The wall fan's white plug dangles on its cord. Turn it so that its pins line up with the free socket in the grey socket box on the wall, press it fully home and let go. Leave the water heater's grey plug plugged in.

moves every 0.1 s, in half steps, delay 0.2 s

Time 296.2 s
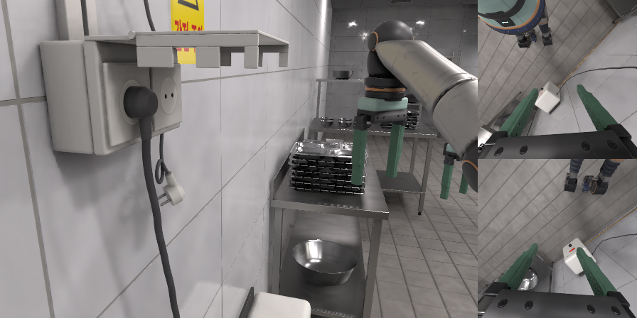C515 R655593481500600500413500451080e712548442 L566554401499600501413500451080e578530340

hold
L496500501506490501500
L490500504516474501500e478506469
L481500505527456503500e459514450
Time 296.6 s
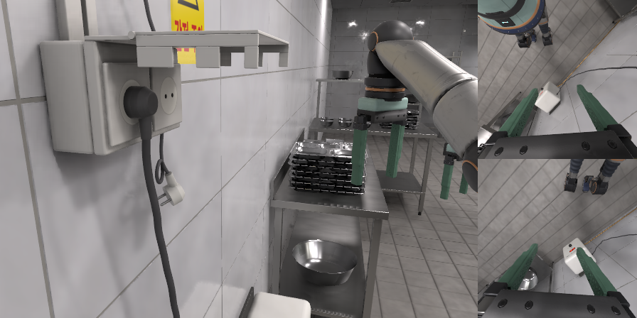C515 R655593481500600500413500451080e712548442 L566554402499600504416501446080e578529339

L471498507537442504500e450522438
L467498508543436503500e446532434
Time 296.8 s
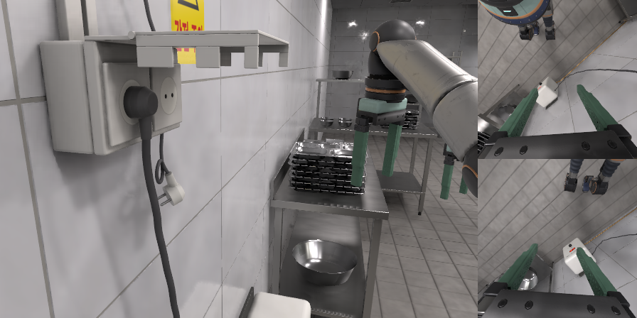C515 R655593481500600500413500451080e712548442 L564554402497599511424505436080e573531334

L463500507543436503500e445540441
L458500505543436503500e446544449
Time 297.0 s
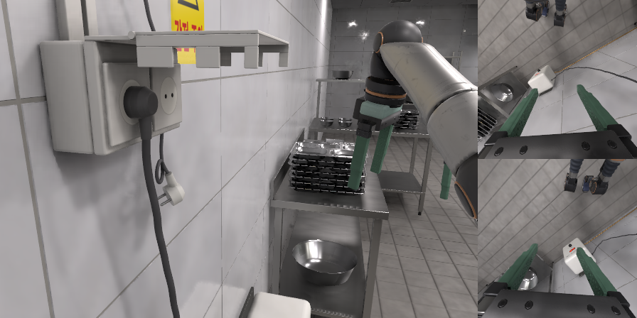C515 R655593481500600500413500451080e712548442 L560554403491596526441516421080e568534327

L456500506543436503500e448548458
L454500504545436502500e450550468
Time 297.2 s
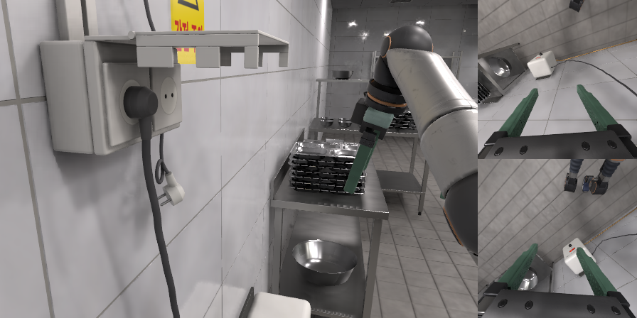C515 R655593481500600500413500451080e712548442 L556554403482591538461529413080e562539321

L449502501545436500500e452552480
L445502500545436500500e454554490
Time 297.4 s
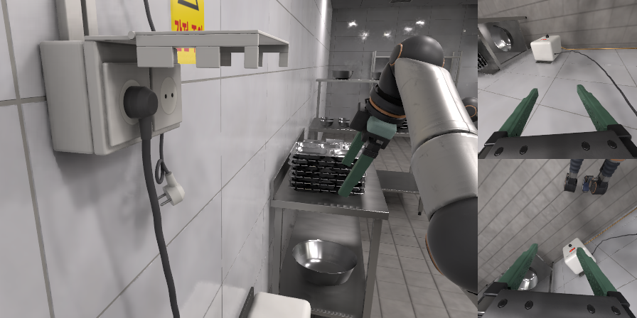C515 R655593481500600500413500451080e712548442 L549554404468581549487548413080e556544318

L445502498543438503500e462548501
L442500496545438502500e465546506
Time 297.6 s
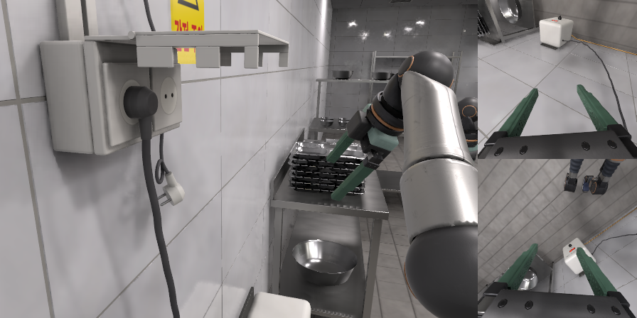C515 R655593481500600500413500451080e712548442 L545554404459574553502559419080e551550316

L440500494545440502500e474536505
L438502493545438502500e486520500
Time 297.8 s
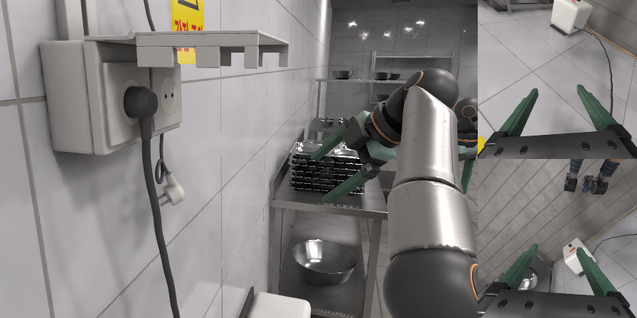C515 R655593481500600500413500451080e712548442 L538554403446565554520572433080e547556317

L437502491547438502500e494510501
L437502489547440502500
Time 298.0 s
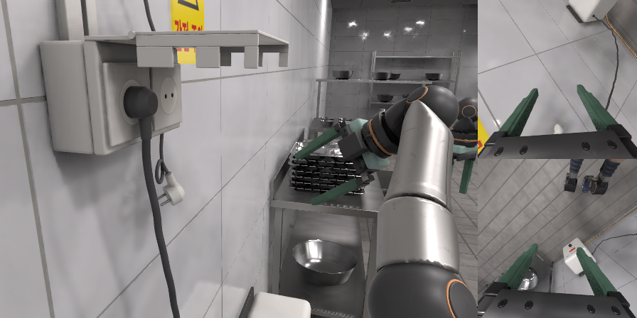C515 R655593481500600500413500451080e712548442 L531555403433555550533582453080e545558317

L435504487547440504496
L435504487549438503500
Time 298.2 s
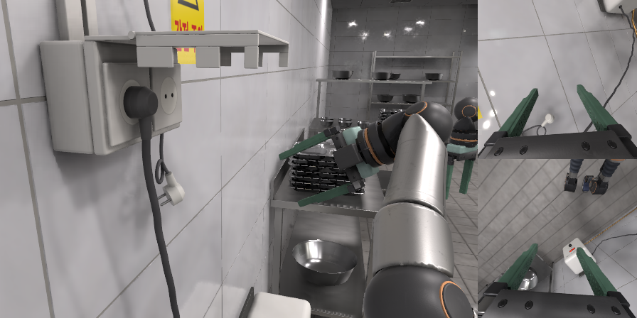C515 R655593481500600500413500451080e712548442 L525555401422546542540589477080e545559318

L437502487549438503492
L441500486549440503500
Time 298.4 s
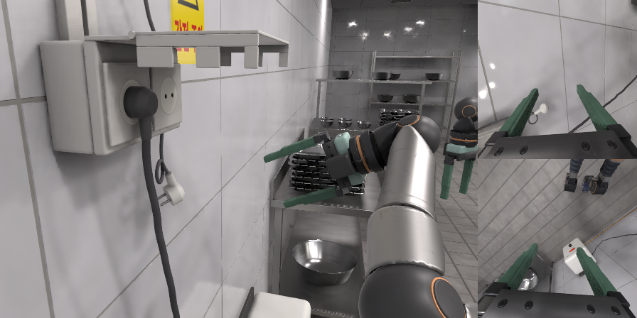C515 R655593481500600500413500451080e712548442 L516555400411537528541591510072e544559320

L440500484549440503495
L442500484550440505500e504488546
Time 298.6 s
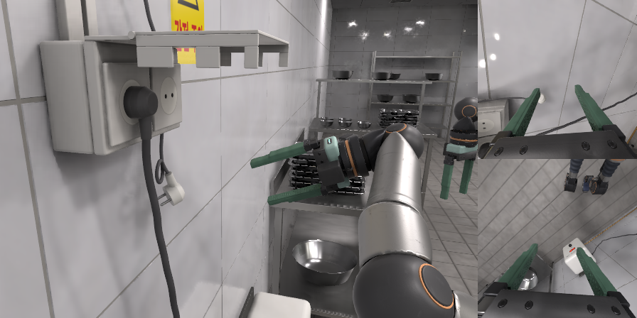C515 R655593481500600500413500451080e712548442 L511555398407533517537588529072e544559324

L445500485550440505496e512480547
L449496485552440505500e515480552
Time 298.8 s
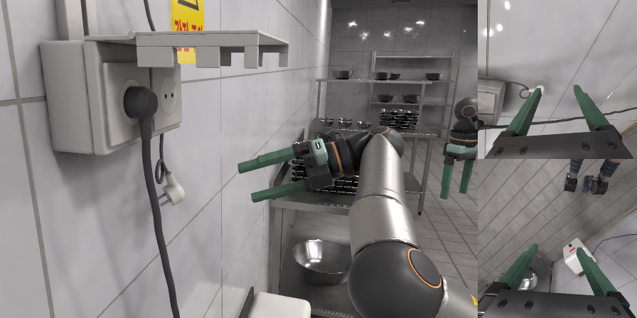C515 R655593481500600500413500451080e712548442 L504555397405530501526581552067e544558330

L455494486552442507496e514488556
L457494485552442509500
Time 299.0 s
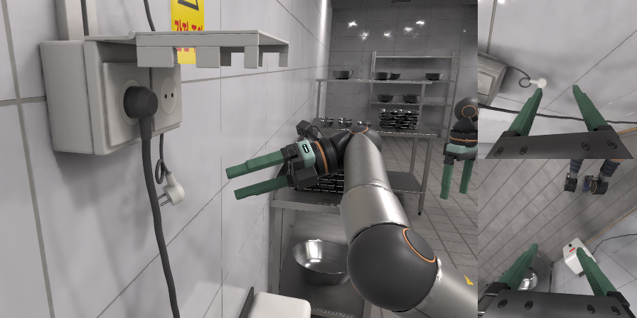C515 R655593481500600500413500451080e712548442 L499555395406529485511569571063e546555335

L459492489552442509500
L468492491548448508500e522496567
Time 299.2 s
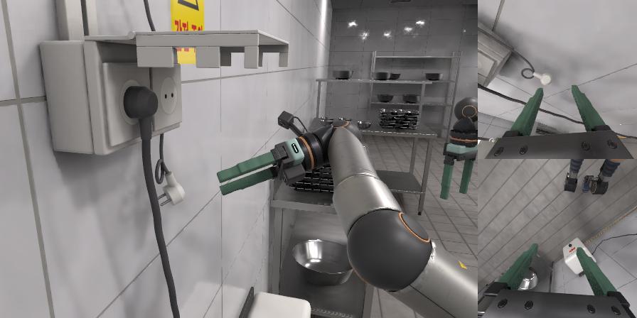C515 R655593481500600500413500451080e712548442 L493554393411532467486550586059e548555342

L476492492542456507500
L483492493532466507500
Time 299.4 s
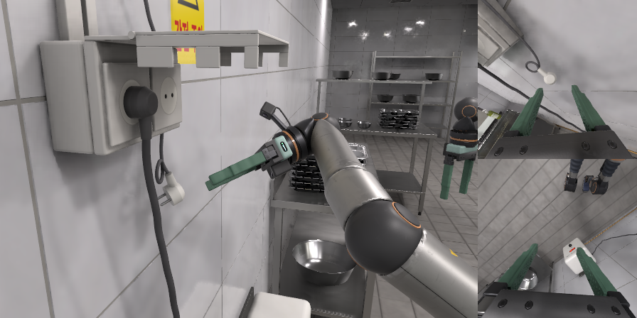C515 R655593481500600500413500451080e712548442 L490553392418537456468533589059e550554350

L487494496521476506500
L494496499511488504500
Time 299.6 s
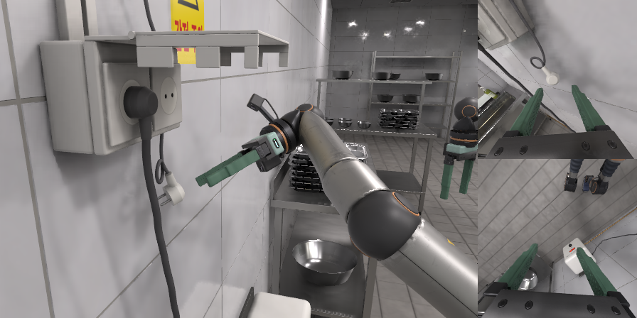C515 R655593481500600500413500451080e712548442 L488553392422540452459525588059e552555356

L498498500504496501500
hold
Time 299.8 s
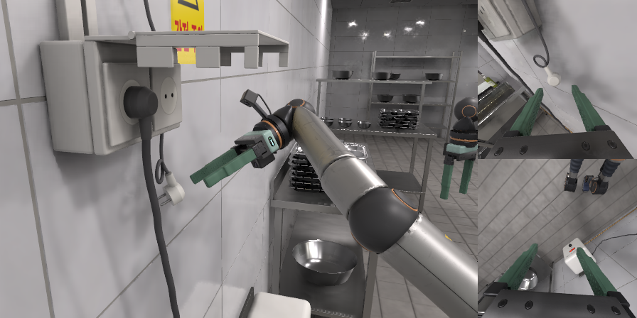C515 R655593481500600500413500451080e712548442 L488552392424541450454520586059e554555359

hold
hold
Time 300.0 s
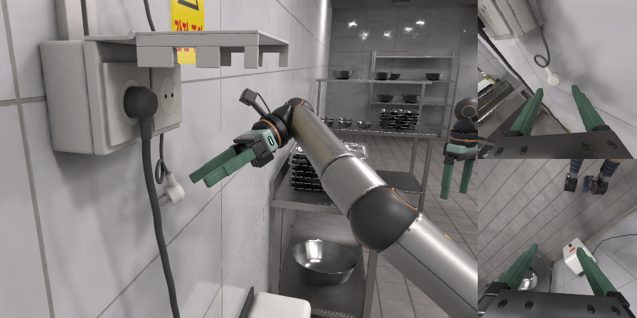C515 R655593481500600500413500451080e712548442 L488552391424541449453519586059e554555359

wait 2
L488500490
L478502478
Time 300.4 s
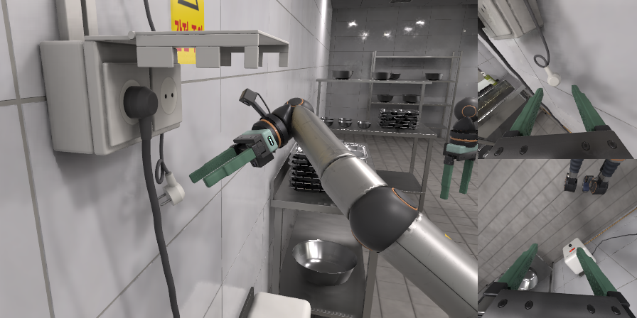C515 R655593481500600500413500451080e712548442 L488552392424541450453519586059e554555359

L468508471
L464512470498500500494
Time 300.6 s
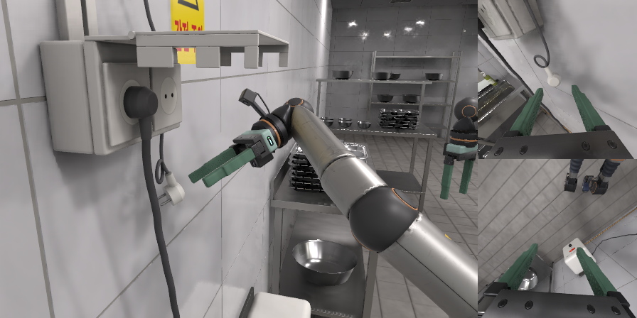C515 R655593481500600500413500451080e712548442 L485552389424541450453519586059e553555357

L469512475
L476512482500502500492
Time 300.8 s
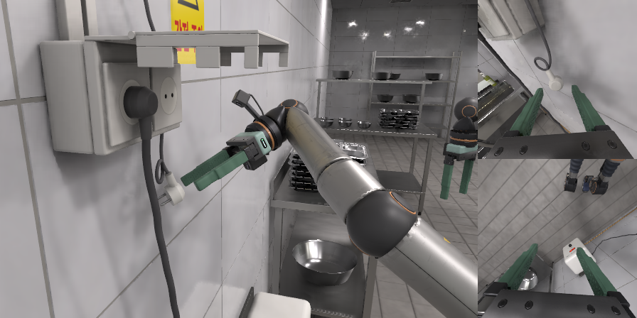C515 R655593481500600500413500451080e712548442 L482553387424541449453519586058e551556355

L481508487
L488506492
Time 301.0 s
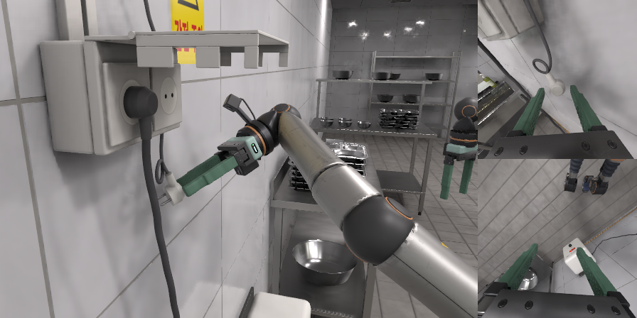C515 R655593481500600500413500451080e712548442 L479555384424541449453520586048e549557353

hold
L498500500
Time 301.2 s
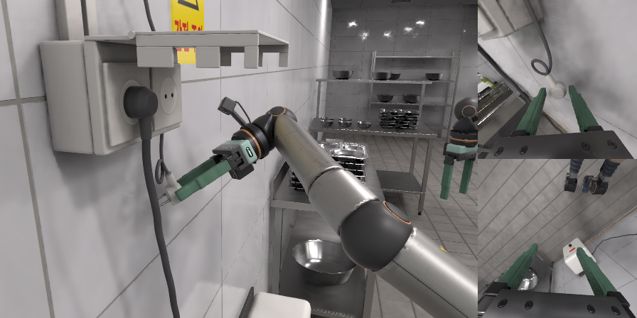C515 R655593481500600500413500451080e712548442 L477556383424541450454520586046e549557352

hold
L500500500500500500460
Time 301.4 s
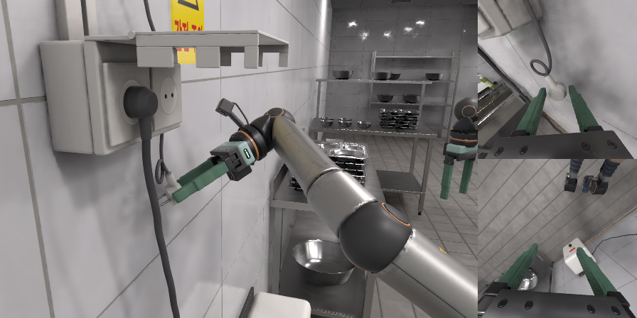C515 R655593481500600500413500451080e712548442 L477556383424541450454520586046e548557352

L500500500500500500460
L500500500500500500460
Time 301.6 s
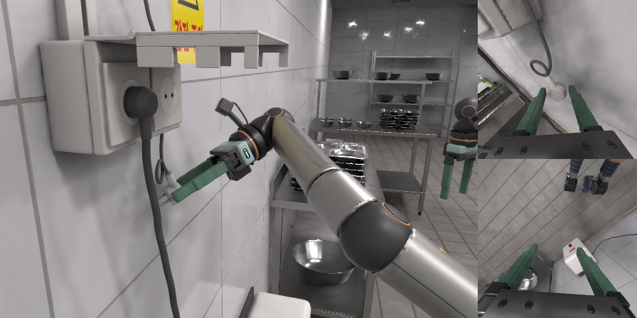C515 R655593481500600500413500451080e712548442 L477556383424541450454520586046e548557352

L500500500500500500464
hold
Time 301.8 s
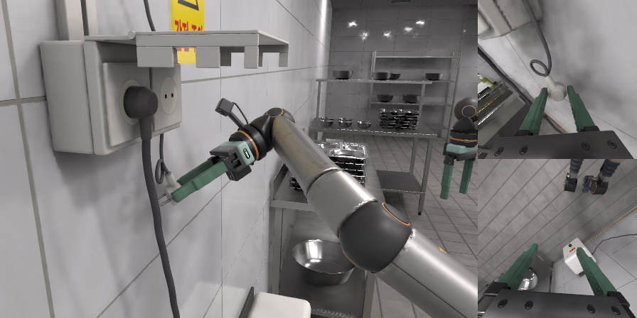C515 R655593481500600500413500451080e712548442 L477556383424541450454520586035e548557352

hold
hold
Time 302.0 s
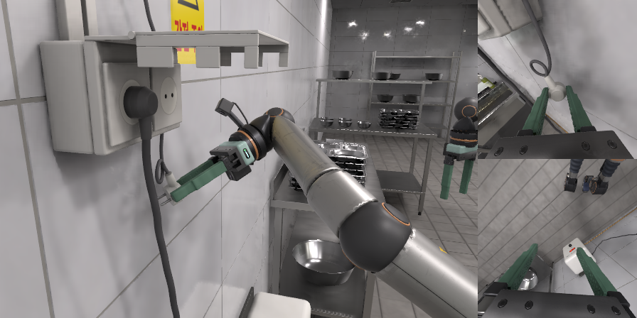C515 R655593481500600500413500451080e712548442 L477556383424541450454520586034e548557352

hold
L506498499487510496500
L510494498472520491500
L515488493457530485500
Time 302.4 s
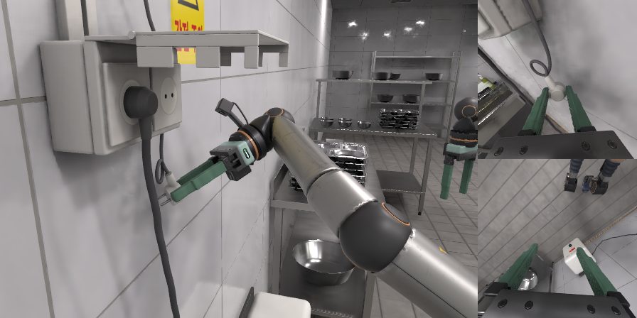C515 R655593481500600500413500451080e712548442 L477556383423540451457524587034e548557350

L519482491444536483500
L522476486434540481500
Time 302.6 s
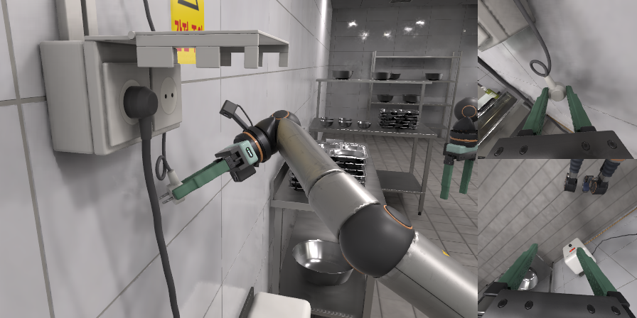C515 R655593481500600500413500451080e712548442 L479554382418535454472545585034e547556346

L525472483426542481500
L527466483420542482500
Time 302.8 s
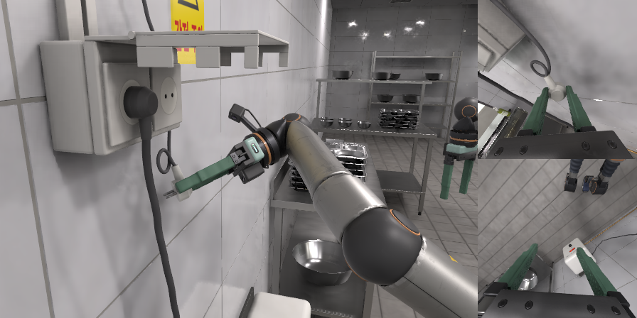C515 R655593481500600500413500451080e712548442 L481552381415530458484561577034e547555340

L527462481416538482500e512480443
L525462479416534484500e511488445
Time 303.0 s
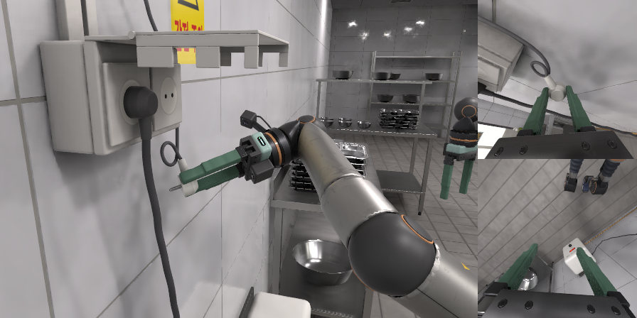C515 R655593481500600500413500451080e712548442 L484548379410524464500583556034e547554333

L524460477414534487500e497508448
L520458476415532491500e487524451
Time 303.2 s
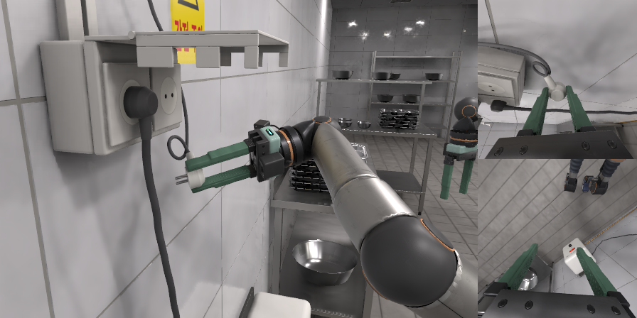C515 R655593481500600500413500451080e712548442 L488543376406518471512597519034e548552326

L518456476413530493500e488528455
L519456478412528495500e489530461
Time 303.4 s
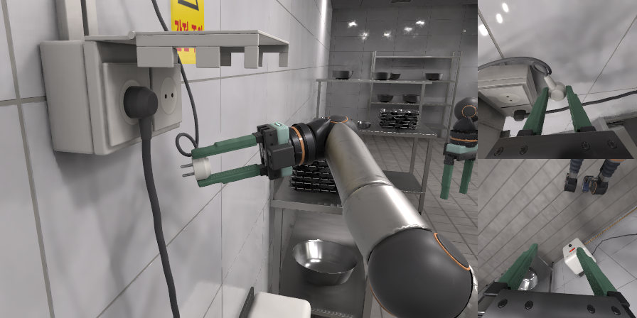C515 R655593481500600500413500451080e712548442 L489539374404514476516599493034e547555321

L517452481408528498500e487534464
L513454481411526502500e486536468
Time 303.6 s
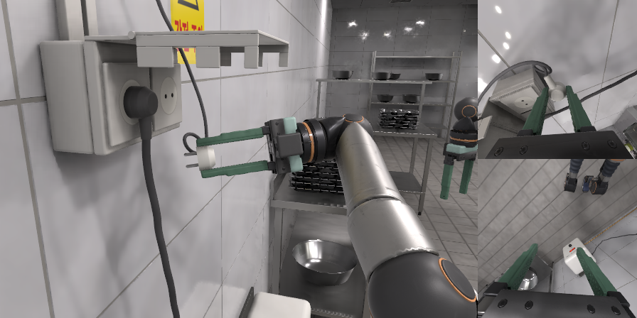C515 R655593481500600500413500451080e712548442 L491534371402509483515590460034e546558316

L509456482412526505500e489536470
L505458483412526507500e489538473
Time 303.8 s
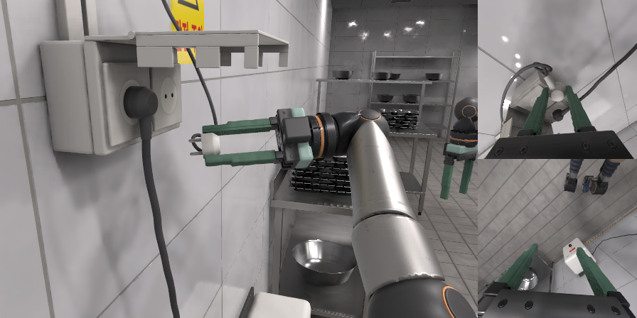C515 R655593481500600500413500451080e712548442 L493529369400505491509572431034e544562313

L501456484411524512500e490538477
L496458489411524516500e489536484
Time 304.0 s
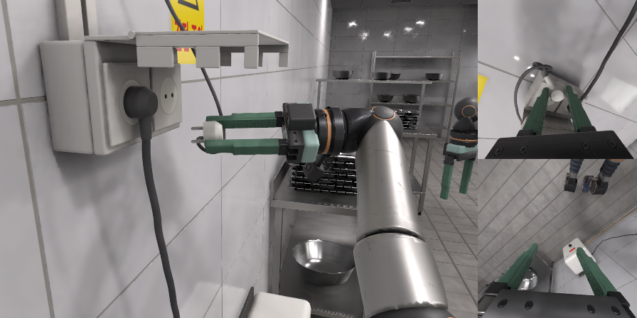C515 R655593481500600500413500451080e712548442 L493525367400501501500546411034e543566310

L492462491414524517500e490532490
L489468494424522517500e496524487
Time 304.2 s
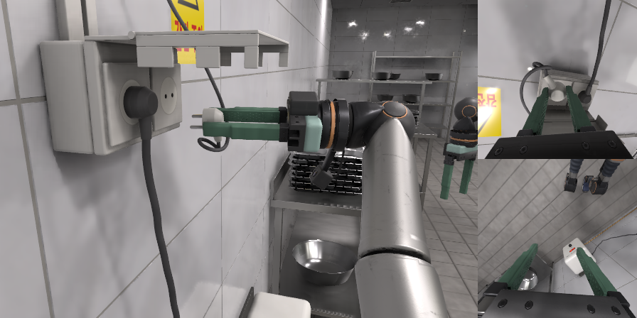C515 R655593481500600500413500451080e712548442 L493520366401497510490514402034e542570308

L487474496440518517500
L489480498456512514500
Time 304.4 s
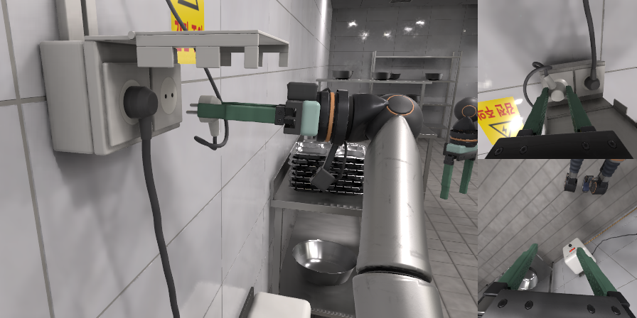C515 R655593481500600500413500451080e712548442 L492517365402496520481484403034e541573306

L492490499471508509500
L496494501485504505500
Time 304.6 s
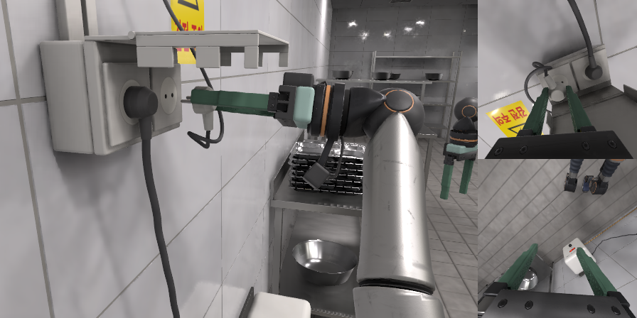C515 R655593481500600500413500451080e712548442 L490514365404495526478466409034e542574305

hold
hold
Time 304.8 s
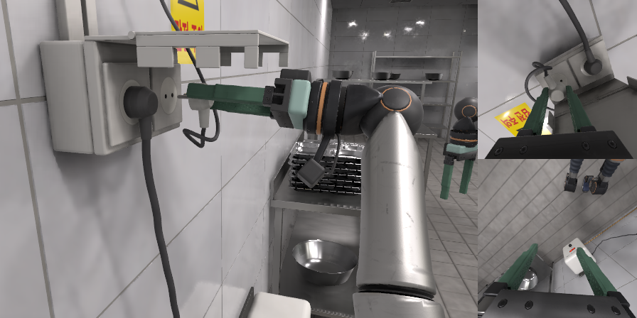C515 R655593481500600500413500451080e712548442 L490514365404494528477460411034e542574305

hold
hold
hold
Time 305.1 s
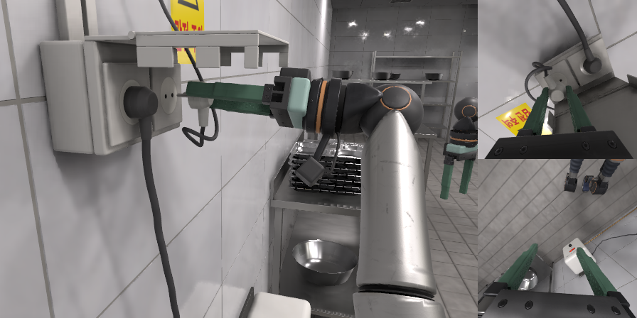C515 R655593481500600500413500451080e712548442 L490514365404494528477460411034e542574305

hold
L494502501498500498500
L486504500496500499500
L484504501
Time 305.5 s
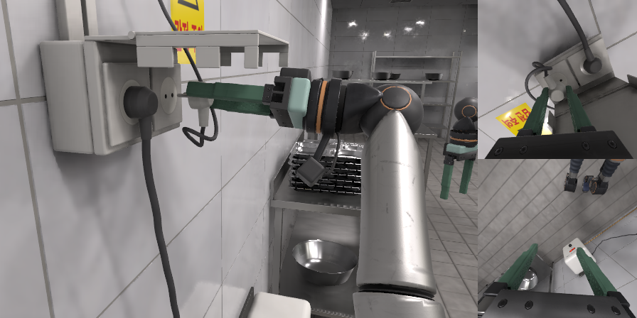C515 R655593481500600500413500451080e712548442 L489514365404495528477459412034e542574305

L488502500
L492500501
